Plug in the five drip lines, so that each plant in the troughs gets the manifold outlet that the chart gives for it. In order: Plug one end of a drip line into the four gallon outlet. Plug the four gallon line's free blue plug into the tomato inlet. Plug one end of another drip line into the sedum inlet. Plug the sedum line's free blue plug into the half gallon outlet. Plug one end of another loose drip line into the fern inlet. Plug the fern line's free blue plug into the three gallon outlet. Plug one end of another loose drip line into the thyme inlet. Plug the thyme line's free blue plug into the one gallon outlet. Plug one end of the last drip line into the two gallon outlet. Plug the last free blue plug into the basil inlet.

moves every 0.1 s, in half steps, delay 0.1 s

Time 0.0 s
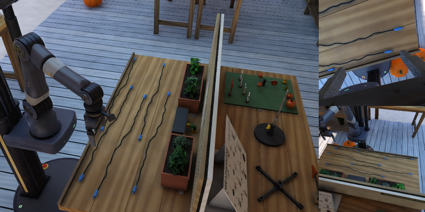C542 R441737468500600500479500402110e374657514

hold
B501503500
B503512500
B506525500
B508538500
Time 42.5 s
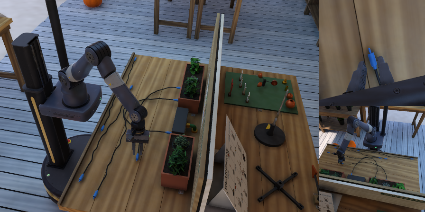C542 R481797490498597475400500508024e436683544

R498526501
R498514501
hold
hold
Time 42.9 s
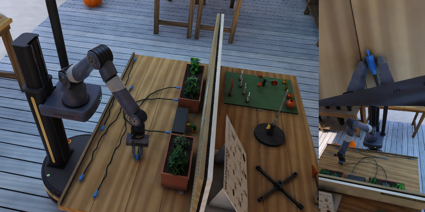C542 R481803490498597475400500508024e438685542

R498498501500500500476
hold
hold
hold
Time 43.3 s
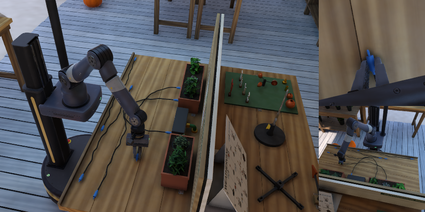C542 R481803490498597475400500508013e438685542

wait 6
R501500502
hold
hold
hold
R500474506
R504450516500498500500
R512442534500488500500
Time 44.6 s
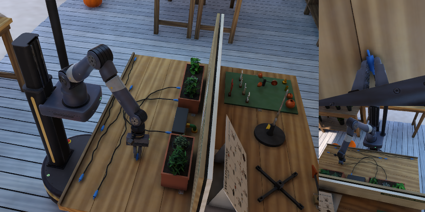C542 R481801490498597475400500508012e437684543

R518448551500478500500
R523460564500470500500
R525474570500466500500
R527484575500462500500
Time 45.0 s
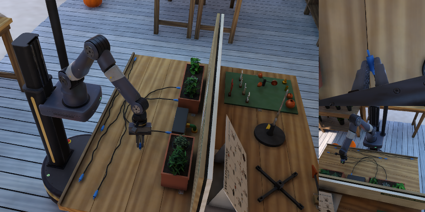C542 R485790500501597474400500494012e434677551

R528490577500462500500
R528496577502464499500
R527500575502464499500
R528502577502464499500
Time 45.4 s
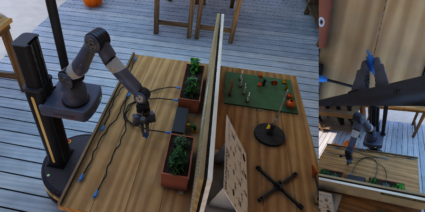C542 R491788516508597475406500467012e433673560

R528502577500464500500
R527502575500464500500
R528502577502462499500
R528502577502462499500
